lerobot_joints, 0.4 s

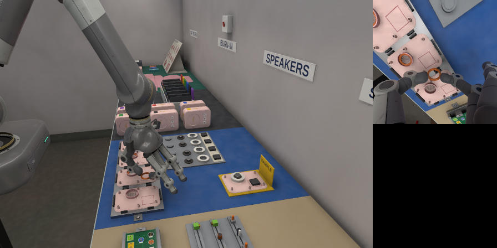R joints -35 27 -37 133 26 34 1, 445 8 844, 0 0 -100, 77 -64 0, 25, tips 0 -27 158, 30 113 166, 0 22 160, -30 113 166. Torso joints 731. Base. Camera 419 -644 1307, 22 89 -41, 97 -25 -2
{"j1.pos": -35.1, "j2.pos": 27.0, "j3.pos": -37.4, "j4.pos": 133.0, "j5.pos": 26.3, "j6.pos": 34.0, "j7.pos": 0.6, "grip.pos": 16, "thumb_x.pos": 0.0, "thumb_y.pos": -26.7, "thumb_z.pos": 158.0, "index_x.pos": 30.3, "index_y.pos": 113.4, "index_z.pos": 165.5, "middle_x.pos": 0.0, "middle_y.pos": 21.8, "middle_z.pos": 160.1, "ring_x.pos": -30.3, "ring_y.pos": 113.1, "ring_z.pos": 166.2, "t1.pos": 730.9, "forward.pos": 0.0, "left.pos": 0.0, "turn_left.pos": 0.0}

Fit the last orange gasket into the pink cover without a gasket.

{"j1.pos": -28.6, "j2.pos": 24.1, "j3.pos": -36.4, "j4.pos": 140.0, "j5.pos": 28.5, "j6.pos": 28.5, "j7.pos": -6.0, "grip.pos": 7, "thumb_x.pos": 0.0, "thumb_y.pos": -25.3, "thumb_z.pos": 157.2, "index_x.pos": 30.3, "index_y.pos": 114.1, "index_z.pos": 165.7, "middle_x.pos": 0.0, "middle_y.pos": 20.2, "middle_z.pos": 159.2, "ring_x.pos": -30.3, "ring_y.pos": 113.0, "ring_z.pos": 166.3, "t1.pos": 730.9, "forward.pos": 0.0, "left.pos": 0.0, "turn_left.pos": 0.0}
